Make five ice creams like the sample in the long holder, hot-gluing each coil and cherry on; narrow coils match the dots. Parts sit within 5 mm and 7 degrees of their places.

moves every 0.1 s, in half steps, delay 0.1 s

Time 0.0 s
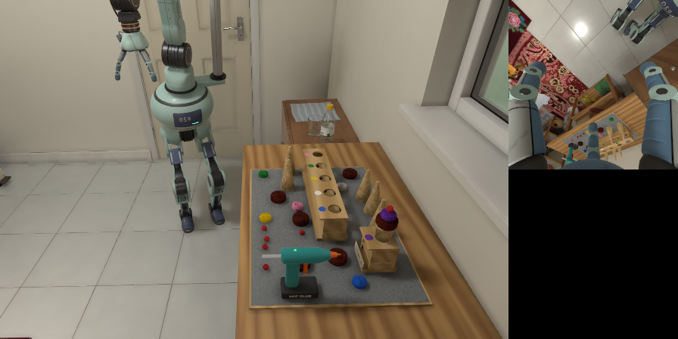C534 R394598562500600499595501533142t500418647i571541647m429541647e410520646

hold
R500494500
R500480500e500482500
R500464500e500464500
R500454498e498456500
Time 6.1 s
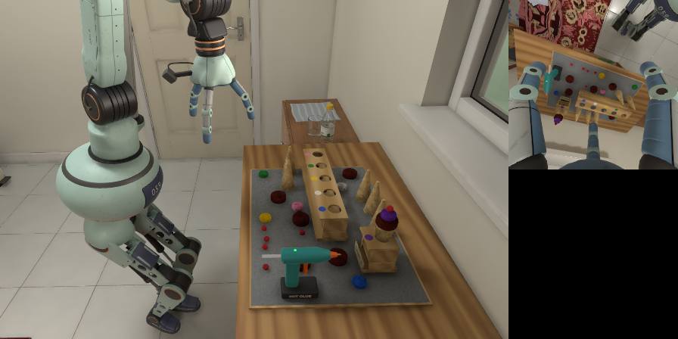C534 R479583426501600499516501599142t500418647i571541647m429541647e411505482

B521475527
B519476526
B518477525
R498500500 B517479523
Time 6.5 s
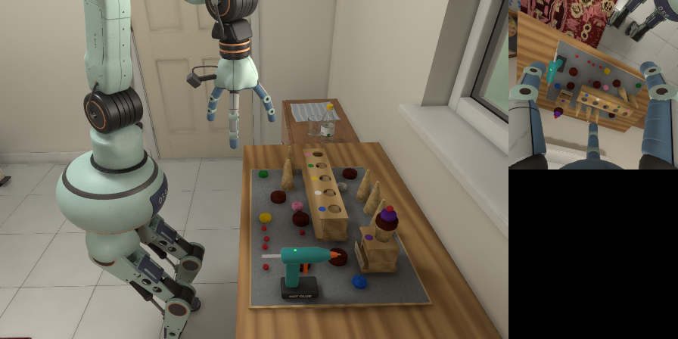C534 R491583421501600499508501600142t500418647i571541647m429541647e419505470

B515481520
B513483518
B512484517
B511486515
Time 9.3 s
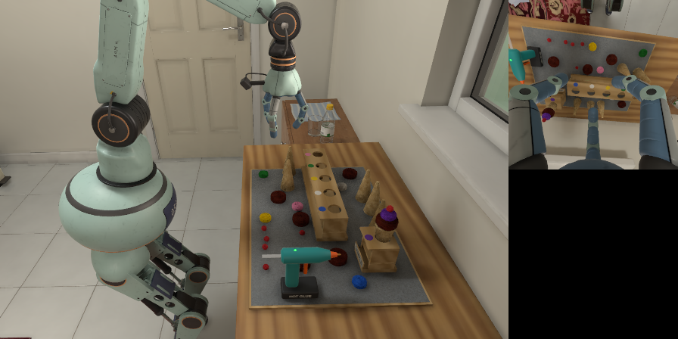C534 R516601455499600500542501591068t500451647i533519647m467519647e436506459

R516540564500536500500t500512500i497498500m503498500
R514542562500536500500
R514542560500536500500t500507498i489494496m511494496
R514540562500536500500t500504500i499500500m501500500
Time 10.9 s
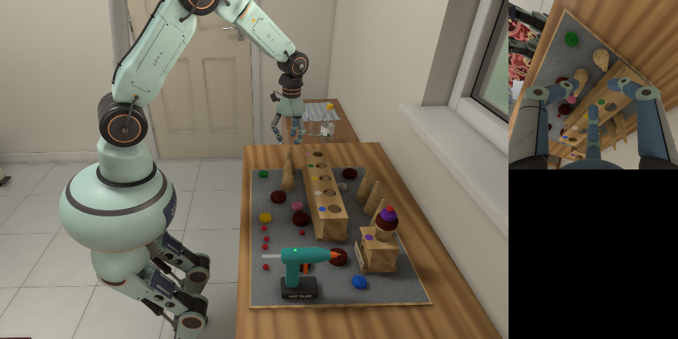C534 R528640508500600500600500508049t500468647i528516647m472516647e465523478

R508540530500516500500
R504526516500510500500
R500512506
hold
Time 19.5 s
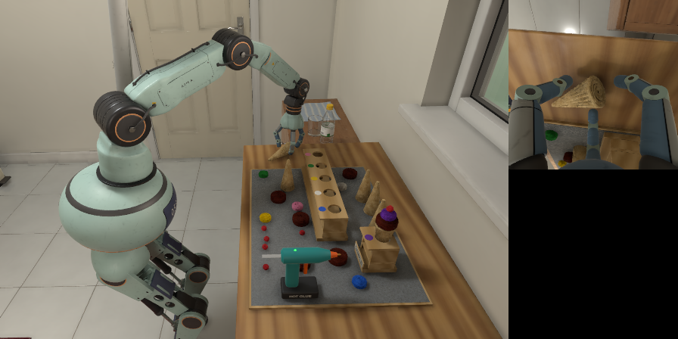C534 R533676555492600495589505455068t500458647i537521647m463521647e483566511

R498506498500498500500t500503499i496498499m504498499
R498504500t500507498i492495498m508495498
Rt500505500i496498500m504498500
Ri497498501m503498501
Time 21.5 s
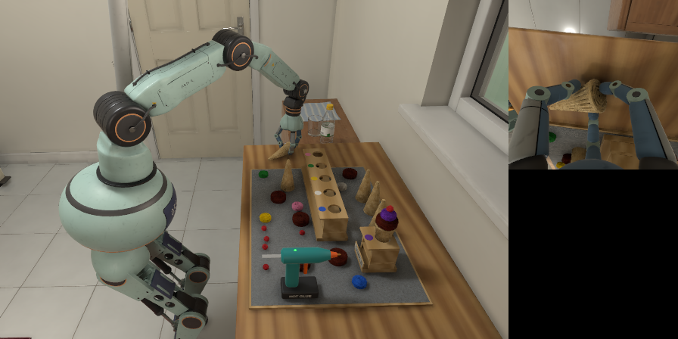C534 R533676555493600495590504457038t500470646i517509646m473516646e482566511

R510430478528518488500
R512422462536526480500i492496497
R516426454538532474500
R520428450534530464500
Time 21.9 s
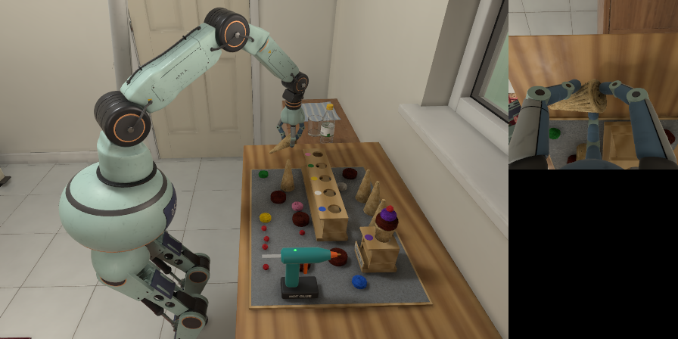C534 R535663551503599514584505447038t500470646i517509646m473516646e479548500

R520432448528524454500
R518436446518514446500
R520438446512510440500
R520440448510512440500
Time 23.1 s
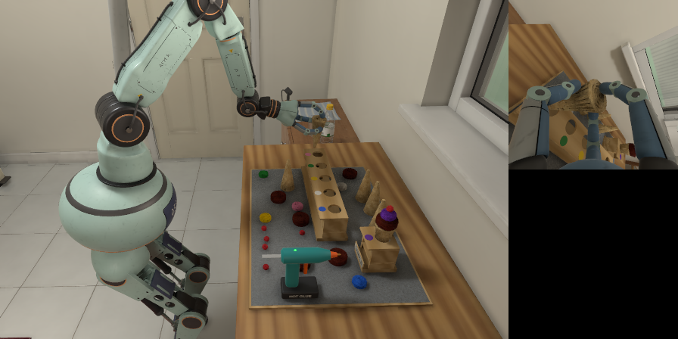C534 R553627513595529505518454413038t500470646i517510646m472516646e468529488

hold
R502502502
Ri493497497m508494497
hold
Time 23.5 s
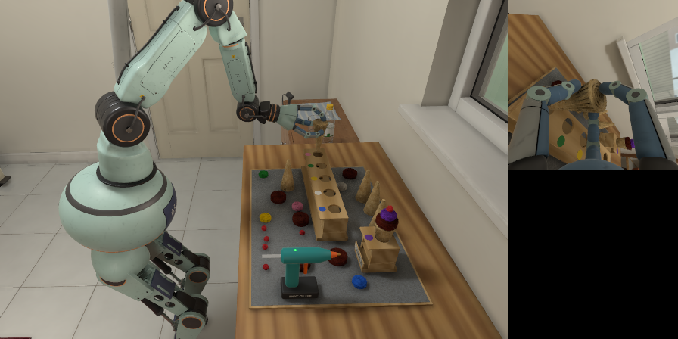C534 R553629511597526500513451414038t500470646i517510646m472516646e471532490

hold
R500512502
R502528504
R504554506
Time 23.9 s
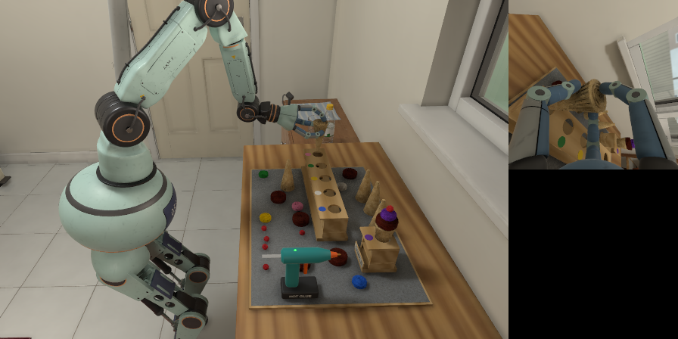C534 R553630512597526500513451414038t500470646i517510646m472516646e471532491

R504572504
R502572502
R500560500
R498540498
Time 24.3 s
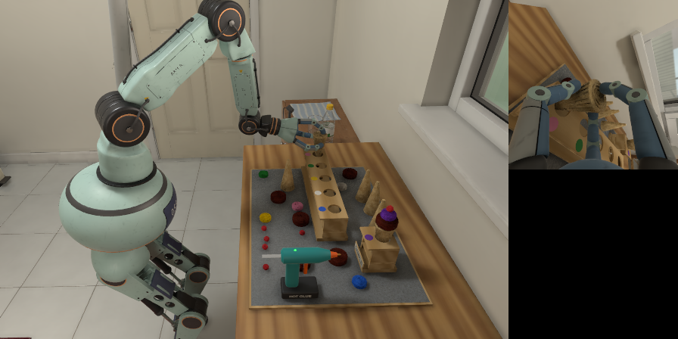C534 R554643513597526500513451414038t500470646i517510646m472516646e479544496

R498522500t500504499i495498498m506496498
R500510500t500501499i498499499m502499499
Rt500499500i501501500m499500500
Rt500497500i503502500m497501500
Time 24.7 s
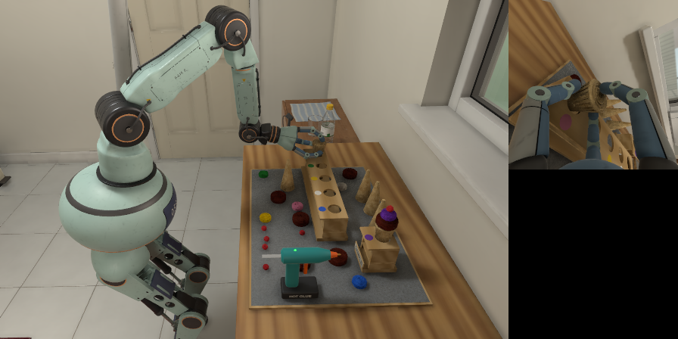C534 R554649513597526500513451414039t500470646i517510646m472517646e481549498

Rt500495500i504502500m496502500
Rt500492500i514508500m492504500
Rt500496500m496502500
Rm501500500
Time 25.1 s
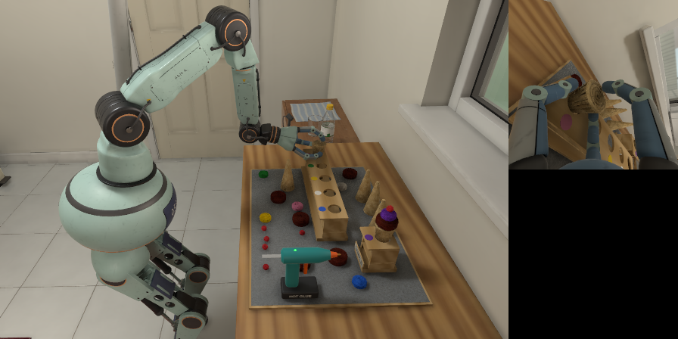C534 R554650513597526500513451414050t500464646i523513647m467519646e481549498

R498500500
R494498500m502499500
R488492500
R474484500
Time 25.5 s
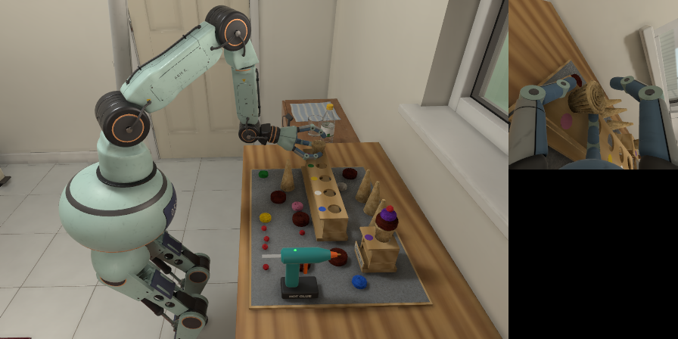C534 R554649513597526500513451414059t500463646i532519647m468519646e481549498

R464478500498496504500
R460472492494486518500
R462472482490476534500
R464478474484466546500
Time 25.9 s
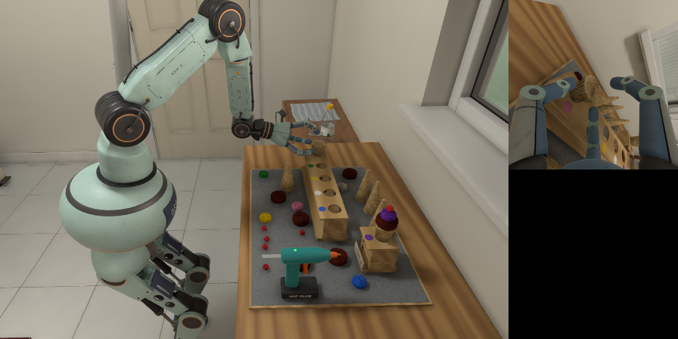C534 R547645512595532504520450416059t500463646i532519646m468519646e476540495

R466484468476458550500t500504500i496498500m504498500
R468490466470456550500t500503499i496497499m504497499
R472494466466456548500t500503500i497498500m503498500
R474496468468462550500t500503499i497498499m503498499
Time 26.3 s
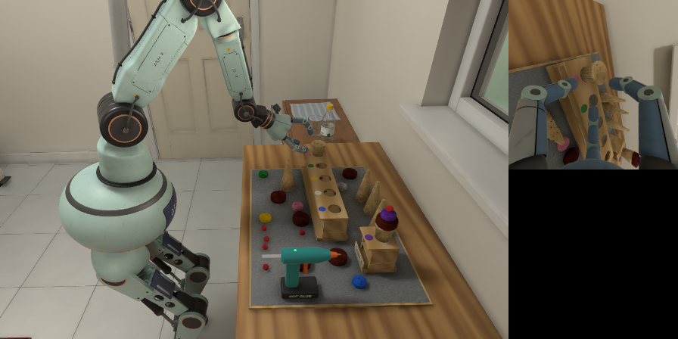C534 R538642506575564520559451436053t500466646i530517646m470517646e465522477

R476498466472470552500t500499500i501500500m499500500
R476502466474472554500t500502499i496498499m504498499
R478506466474472556500t500498501i501501501m499501501
R480512472472466556500t500502500i497498500m503498500
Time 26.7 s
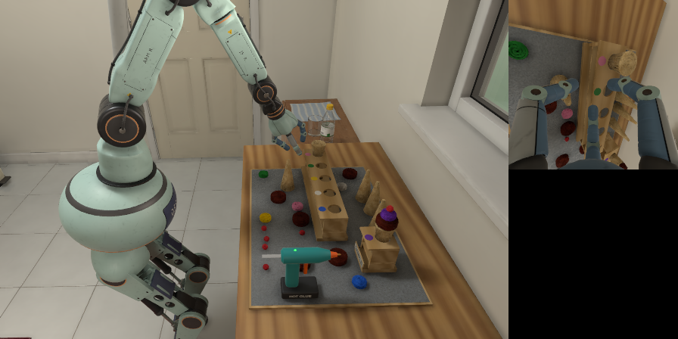C534 R532643499540590517588467465049t500467646i528516646m472516646e459517470

R482518472470460550500t500506499i493496498m507496498
R488516480476466536500t500500501i501501500m499501500
R494514490486478522500t500498501
R498508496492490510500
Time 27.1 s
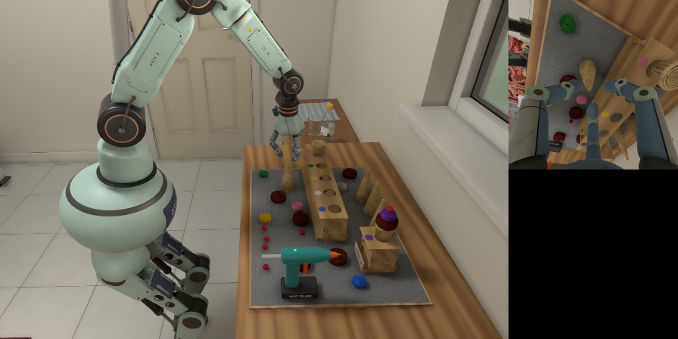C534 R527646493504600503600496493041t500470646i524514645m476514645e466522472

Rm498501501
R500500502500500500500
hold
R500500500
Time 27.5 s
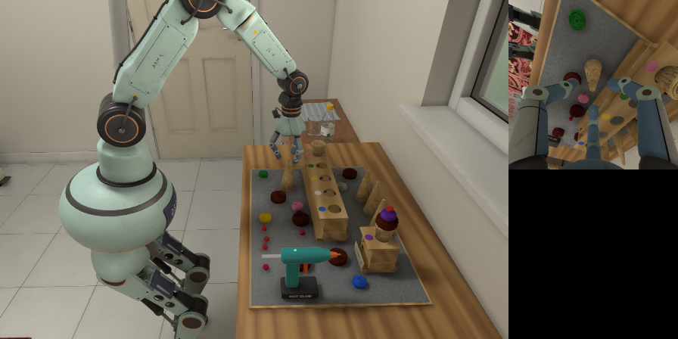C534 R526647492500600500600500498050t500467647i528516646m472517647e468524473

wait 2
R500510500
R500526500
R500550498
R500568498
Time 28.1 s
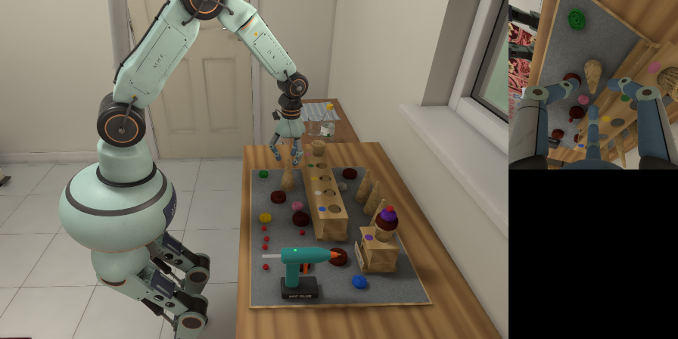C534 R526650492500600500600500498050t500467647i528516646m472517647e470525473

R500572500
R500570500
R500550500
R500530500t500505500i497498501m504497500
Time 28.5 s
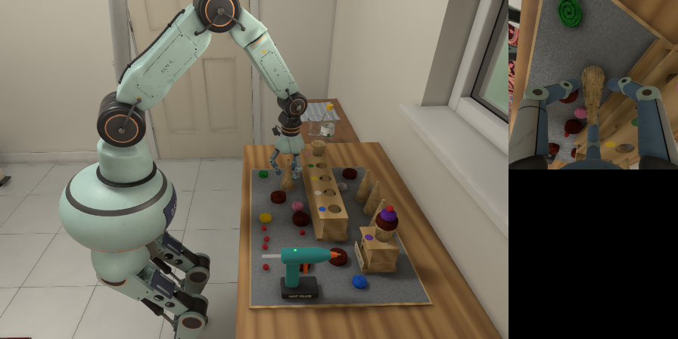C534 R526665492499600500600501498050t500467647i528516646m472517647e478533475

R500514500
Rt500505500i496498500m504497500
Rt500505500i495497500m505498500
Rt500505500i495497500m505498500
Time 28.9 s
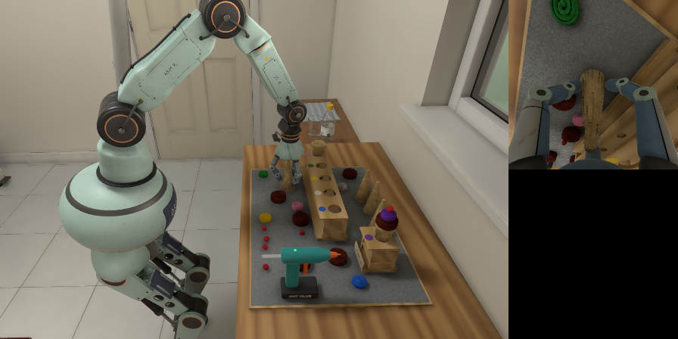C534 R526670492500600500600500498041t500472647i525515647m475514647e480536476

Rt500505500i495497500m505498500
Rt500501499i498499499m501499499
Rt500504498i494497497m505497497
Rt500507497i490494496m509494496
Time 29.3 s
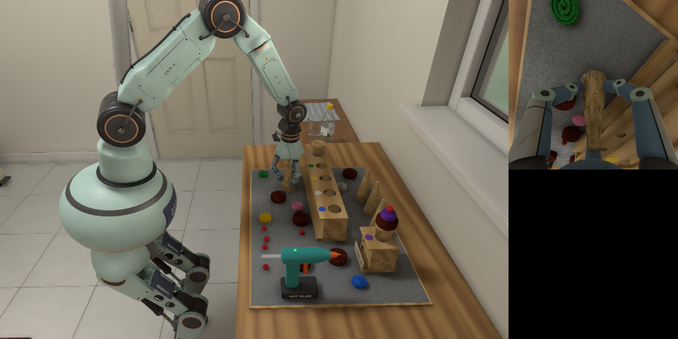C534 R526669492500600500600500498035t500475647i522513647m478513647e480536476

Rt500509497i489493495m512493495
R500498500
R498488502500500498500m511495496
R496474510502502494500
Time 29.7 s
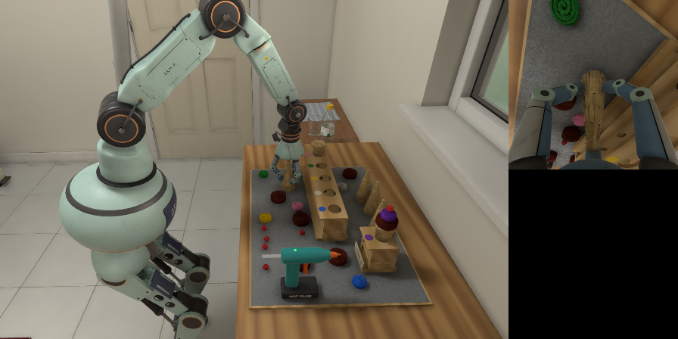C534 R526669492500600500600500498033t500476646i521512646m479512646e480536476

R492452542512506476500
R490440576524510460500
R492452598534512450500
R498474608540516448500
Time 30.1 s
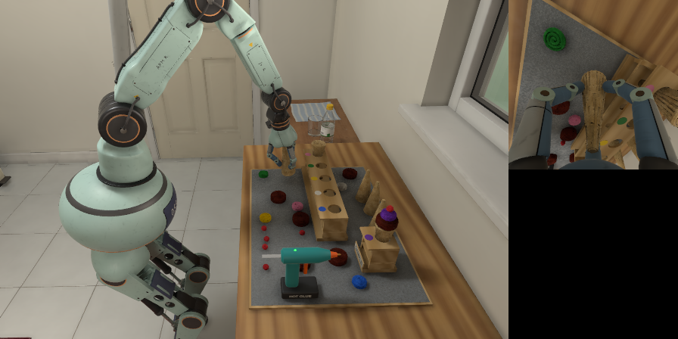C534 R525658504522597512597479491033t500476646i521512646m479512646e471526477

R506494608546518452500
R509512612550520458500
R514532608554520464500
R522552600554522466500
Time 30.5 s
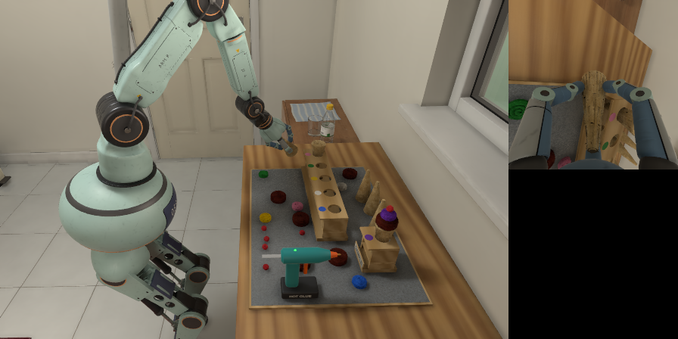C534 R528658529555575536583456466033t500476646i521512646m479512646e469527484

R524566576546520474500
R520570552534514480500
R512550526518508488500
R506528508t500506498i492495497m508495497
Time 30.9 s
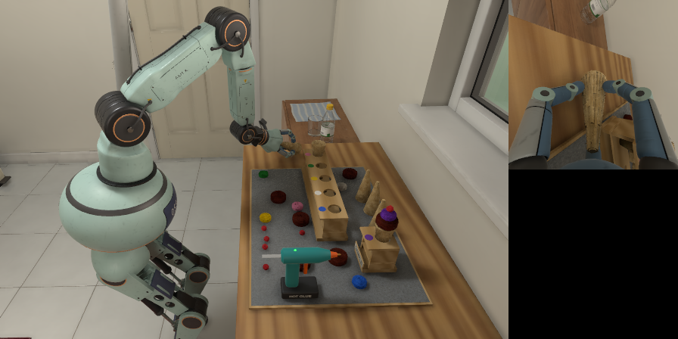C534 R532670544571552548570456443033t500476646i521512646m479512646e481550500

Rt500502499i497498499m503498499
R500504498t500499500i501501500m499501500
Rt500497500i503502500m498502500
Ri502501500
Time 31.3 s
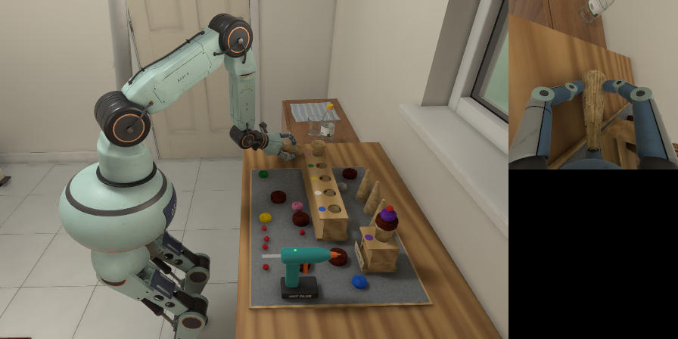C534 R533672544572550548569457442036t500475647i523513647m478513647e482555502

hold
Rt500498500m498501500
R498502500
R496506498i501501500
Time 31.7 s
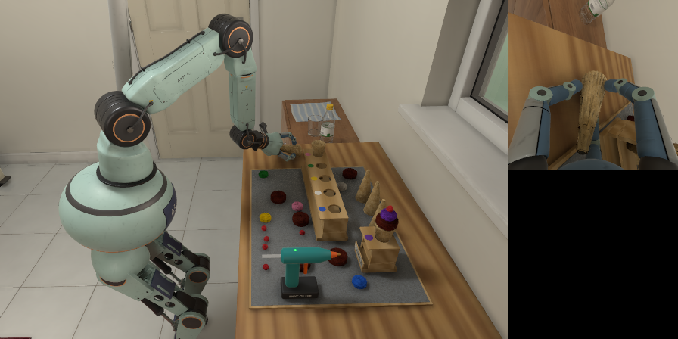C534 R533672544572550548569456442040t500472647i524514647m476514646e482555502

R490510494
R486514490
R488512492
R494506496t500494500i505503500m495503500
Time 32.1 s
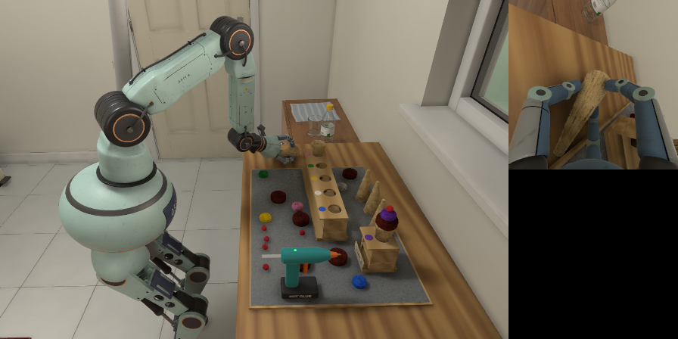C534 R530674543572550548569456442042t500471647i525515647m475515647e483556503

R500502500498498508500t500486500i512507500m487507500
R504500502494498516500t500487500
R508496504486496528500
R512494508480494542500
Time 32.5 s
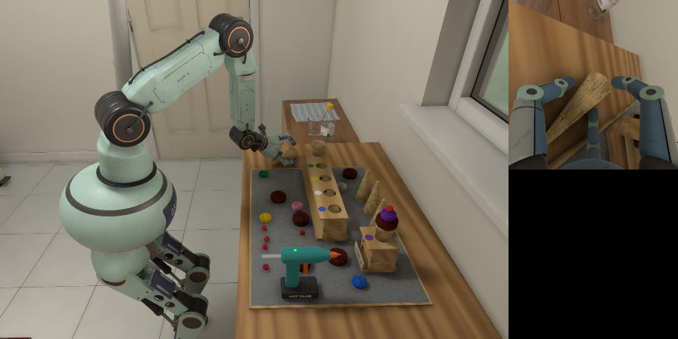C534 R530675543567558547573460444067t500458647i535520647m464521647e483555502

R512494508476496548500
R512494506474498546500
R512496508472498546500
R514498510470500548500
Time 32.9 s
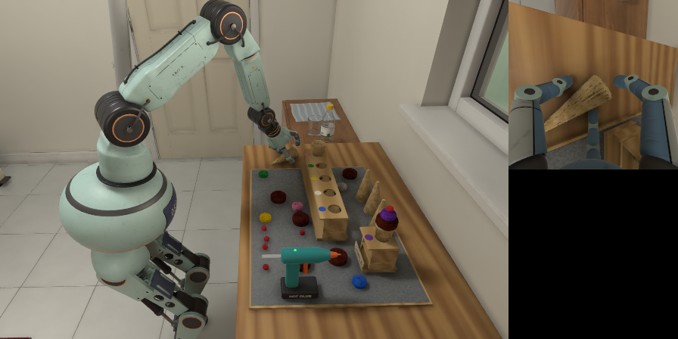C534 R533675544542584535585478452070t500457647i537521647m462522647e479545497

R514500510468502548500
R510502510468500546500
R510504508466500542500
R510504506466498538500
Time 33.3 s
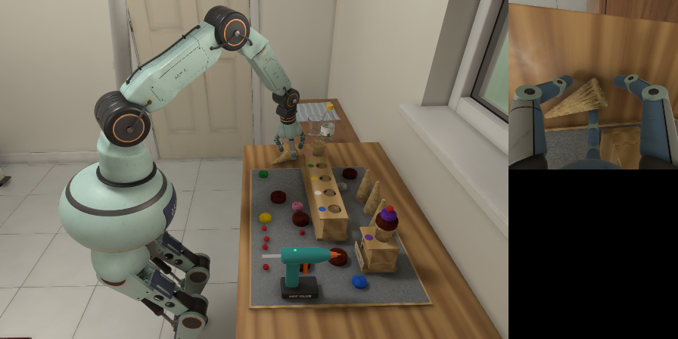C534 R535675546510599513589497455070t500457647i537522647m462522647e480549500

R508502504474498526500
R504502502484498514500
R500500502492500506500
hold
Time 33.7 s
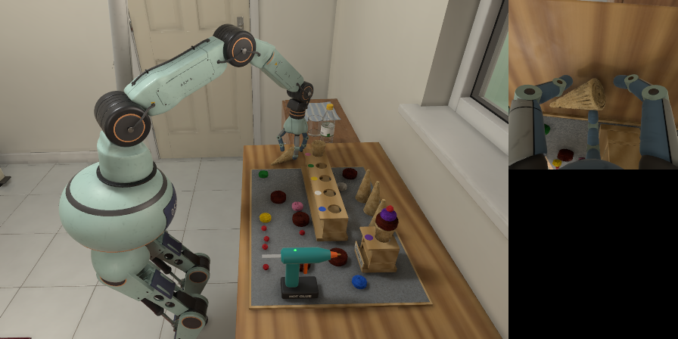C534 R536676546493600496590504456070t500457647i537522647m462522647e484562506

hold
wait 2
R500504496500502500500t500505500i496497500m504498500
R502506492
R502508492500504500500t500505500i496497500m504498500
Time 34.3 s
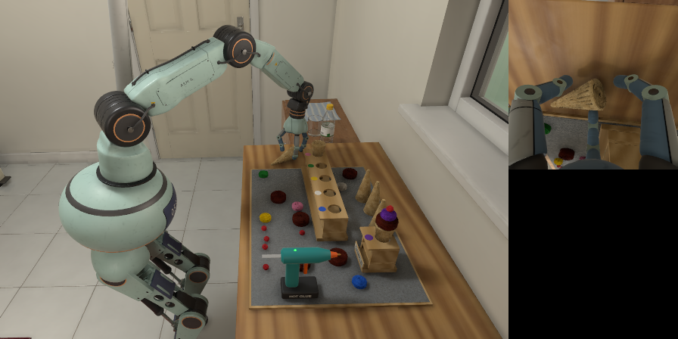C534 R536676546493600495589504455069t500458647i536521647m463521647e484563506

R500508494500504500500i497498499m503498499
Rt500506499i492496498m507496498
Rt500505500i495498500m504498500
Rt500505500i497498501m503498501
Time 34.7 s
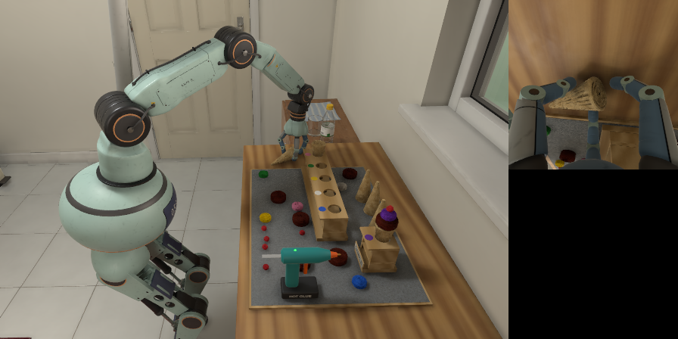C534 R536677545493600495588504453056t500464647i531517646m468518646e485564505

Rt500504500i497498501m502498501
Rt500505500i496498500m503498500
Rt500505500i495497500m504498500
Rt500499500i495497500m499500500
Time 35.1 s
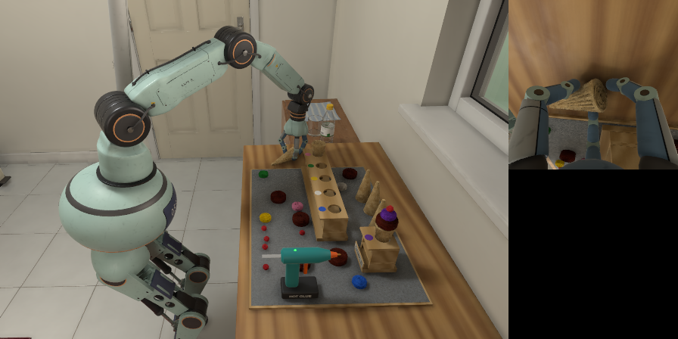C534 R536677545493600495588504453047t500470647i526515647m471516647e485564505

Ri496497500m499500500
Ri495497500
Ri495498500
Ri495498500
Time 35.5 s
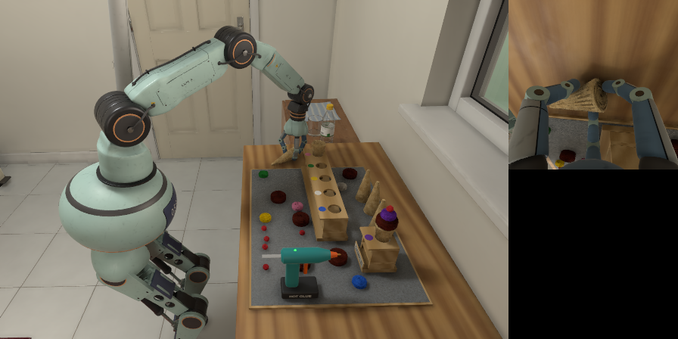C534 R536677545493600495588504453043t500469647i521512647m471517647e485563505

Ri498499500
Rt500504499i496498498m505497499
Rt500507498i492496496m510495497
hold
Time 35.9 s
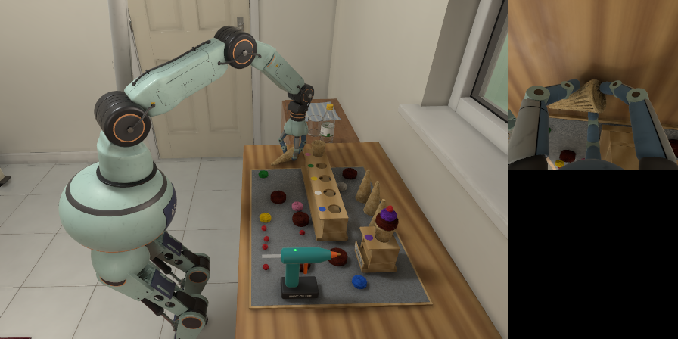C534 R536677545493600495588504453040t500470646i517510647m471516647e485564505

hold
R502490498500502500500i493496497
R502474496504504498500m508495498
R504442484514508490500
